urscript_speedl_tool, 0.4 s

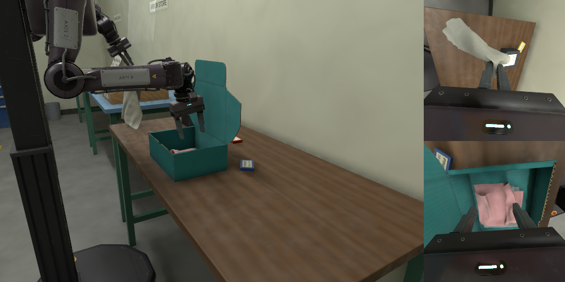R -71 304 973, 15 99 8, -86 17 -48, 70. L -421 111 1527, 44 87 24, 76 -50 42, 10. Base. Camera 446, 0 33 94, 100 0 0

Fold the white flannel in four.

speedl(in_tool([0.000, 0.000, 0.000, 0.00, 0.00, 0.00]), a=5) # right
rq_move(92) # right
speedl(in_tool([0.000, 0.000, 0.000, 0.00, 0.00, 0.00]), a=5) # left
rq_move(243) # left
set_base([0.000, 0.000, 0.000])
